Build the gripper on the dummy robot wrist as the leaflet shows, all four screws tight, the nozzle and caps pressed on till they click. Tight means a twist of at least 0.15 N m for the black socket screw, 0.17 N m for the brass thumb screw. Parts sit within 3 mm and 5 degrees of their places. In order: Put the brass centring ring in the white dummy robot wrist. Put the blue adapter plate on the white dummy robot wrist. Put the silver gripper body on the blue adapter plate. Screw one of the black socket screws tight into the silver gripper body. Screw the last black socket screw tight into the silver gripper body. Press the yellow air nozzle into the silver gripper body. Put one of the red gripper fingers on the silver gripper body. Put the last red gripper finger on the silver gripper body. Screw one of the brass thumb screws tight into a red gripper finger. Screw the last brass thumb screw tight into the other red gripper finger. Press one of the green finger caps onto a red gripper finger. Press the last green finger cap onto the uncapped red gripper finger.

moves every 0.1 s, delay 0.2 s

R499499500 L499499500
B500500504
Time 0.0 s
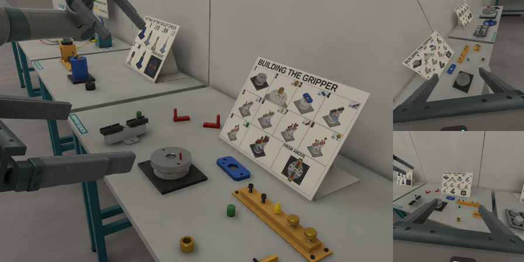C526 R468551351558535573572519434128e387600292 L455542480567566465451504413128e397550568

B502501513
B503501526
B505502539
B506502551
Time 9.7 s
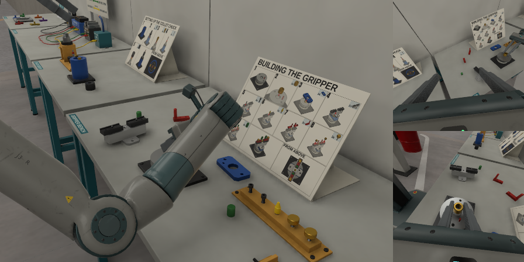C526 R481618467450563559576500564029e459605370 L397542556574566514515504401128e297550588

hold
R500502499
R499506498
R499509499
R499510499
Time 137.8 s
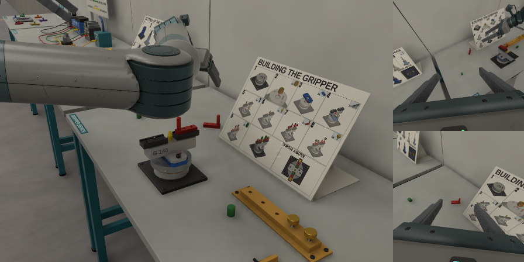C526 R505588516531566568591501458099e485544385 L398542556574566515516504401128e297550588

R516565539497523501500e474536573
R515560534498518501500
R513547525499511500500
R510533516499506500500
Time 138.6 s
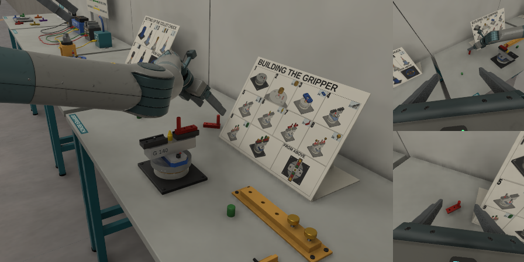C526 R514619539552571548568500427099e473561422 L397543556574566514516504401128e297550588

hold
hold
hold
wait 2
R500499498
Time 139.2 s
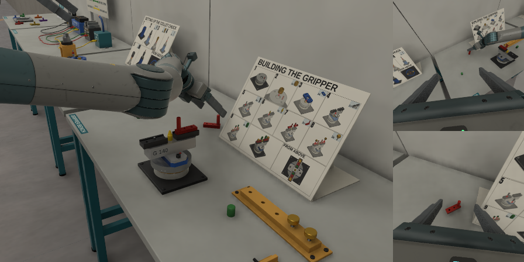C526 R515620539552571548568500427099e473562422 L397542556574566514515504401128e297550588

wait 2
R502502499
R505506501501498500460
R510513505501495500460
R514519508501493500460
R515523511501492500479
R513524511501493500500
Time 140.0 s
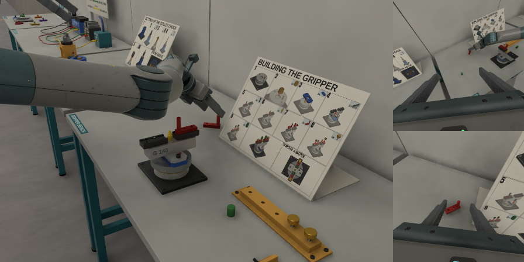C526 R516622540551571549570500428059e473563422 L397542556574566514515504401128e297550588

R510519510
R506513507
R504506503
hold
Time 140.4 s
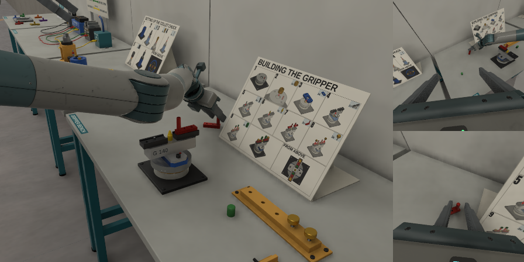C526 R520630544547571553575501434038e470566426 L398543556574566514516504401128e297550588

hold
R499499499500500500462
R499499499
hold
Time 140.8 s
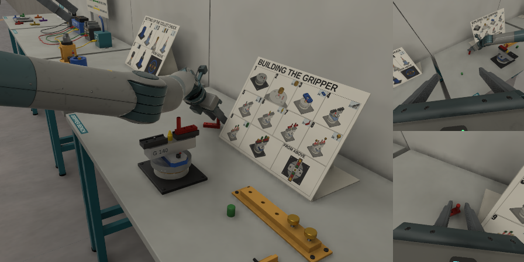C526 R522632545546570554575501434038e469567427 L397542556574566514516504401128e297550588

hold
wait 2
R499494499
R499486499
R499470498500499500500
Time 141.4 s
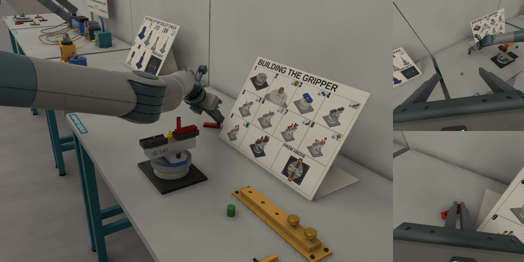C526 R522632545546571554575501434010e469567427 L397542556574566514515504401128e297550588

R498453496500498500500
R495436493500494500500e518463485
R493426488500491500500
R489420483500488500500
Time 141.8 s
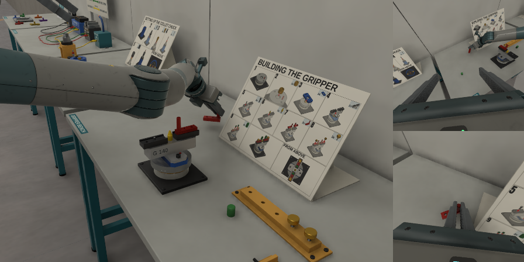C526 R521623545546570554576500435010e471563426 L398543556574566514515504401128e297550588

R485421475500486500500
R478429464500484501500
R471440451500483501500
R466456440500483501500
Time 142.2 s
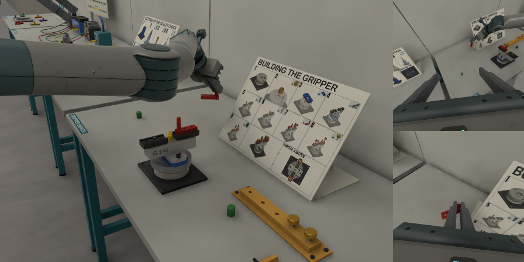C526 R518599539540570559583500445010e478550417 L398542556574566514515504401128e297550588

R462468432500483501500e514485422
R459480427500483501500e509490421
R458488425499483501500e504492420 Le503501500
R457494424499483501500e500495421
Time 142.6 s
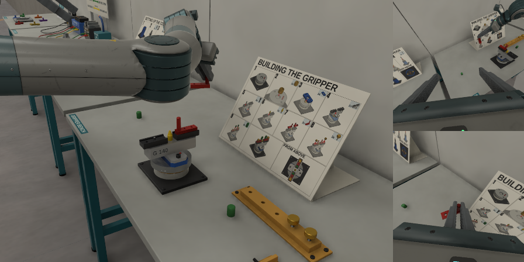C526 R508585522529570565592500460010e484542396 L398542556574566514515504401128e297550588

R457498424499483501500e495499420 Le506505501
R457501424500483501500e490499422
R457503423500483501500
R457507423500483501500
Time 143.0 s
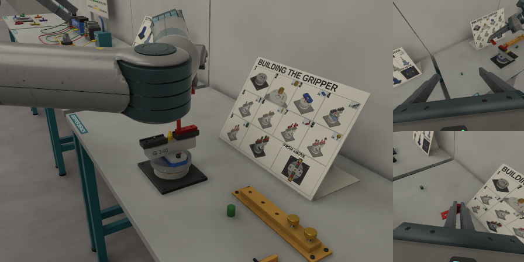C526 R495583499517570569597500477010e485540370 L398543556574566514515504401128e297551588

R458511425500484501500
R464521435500487501500
R470531447500490501500
R480534465
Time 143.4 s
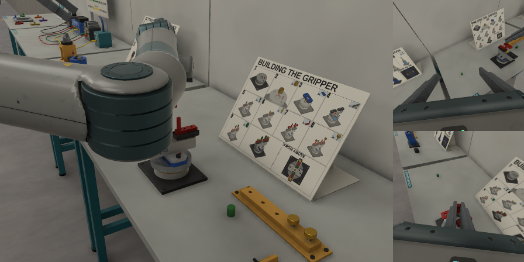C526 R482585476505570571600500494010e479541346 L398542556574566514515504401128e297551588

R488530480
R495519491
hold
hold
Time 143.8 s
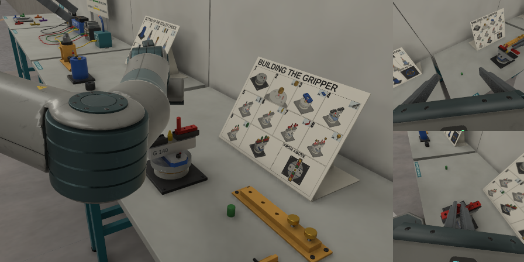C526 R476595465499570571600501500010e473545332 L398542556574566514515504401128e297551588

R499500499
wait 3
R499499500
hold
R499499501
R499499500
hold
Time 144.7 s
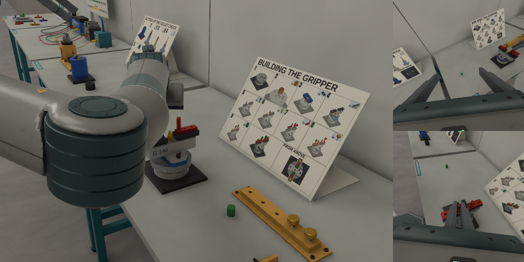C526 R476597464499570571600501500010e473546331 L398542556574566514515504401128e297551588

hold
R499503499500500499500e501497502
R499507500500499499500e501501503
R499510500e501502503
R499511500
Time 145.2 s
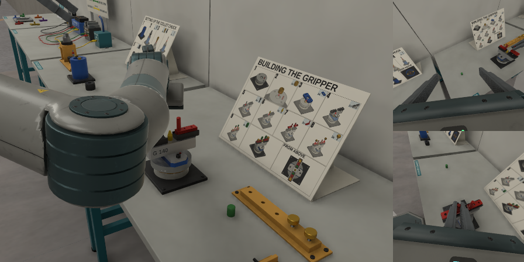C526 R476597465499570571600501500010e473546332 L398542556574566514515504401128e297551588

R499511499
R499510499
hold
hold
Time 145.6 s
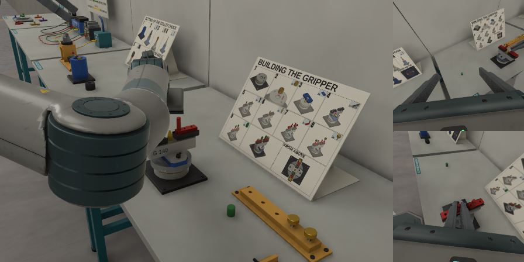C526 R476600465499570571600500501010e473547332 L398542556574566514515504401128e297551588

R500501499
hold
R500500499
hold
R500500499500500500514
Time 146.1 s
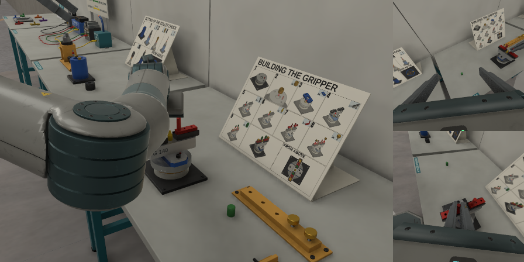C526 R476602465499570571600500501010e473548332 L398542556574566514515504401128e297551588

R499499499500500500512
hold
R498498500
hold
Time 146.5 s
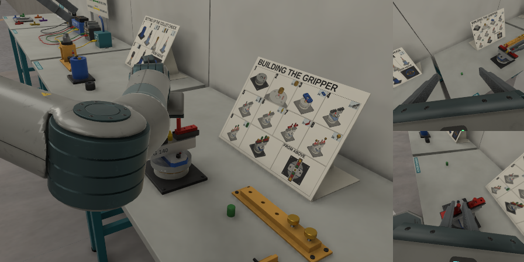C526 R476602465499570571600501501022e473548332 L398542556574566514515504401128e297551588

hold
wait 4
R499494497
R500488494
R503474486499500499500
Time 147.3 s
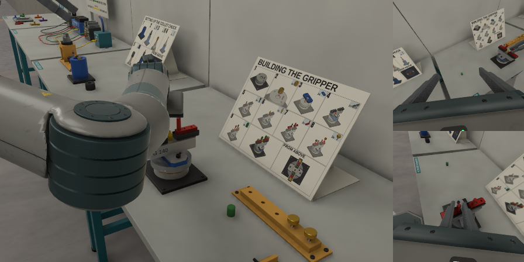C526 R476602465499570571600500501022e473548332 L398542556574566514515504401128e297551588

R508464478498498499500
R520465469495491499500
R533472462492484499526
R544483458488476498500
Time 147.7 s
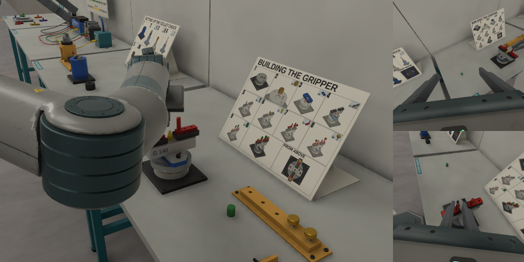C526 R477596462499571570600500502022e472545329 L398542556574566514515504401128e297551588

R550490455485469497500
R553496454483464495500e516487529
R556500453483462494500
R558504452483461492500
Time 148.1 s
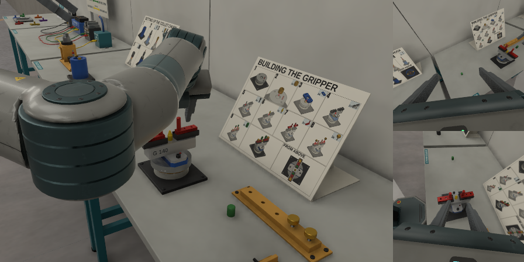C526 R489590449487578561598499522048e471540328 L398542556574566514516504401128e297551588

R560509451483461489500
R562514451484460487500
R564518451485460485500
R565521451486460483500
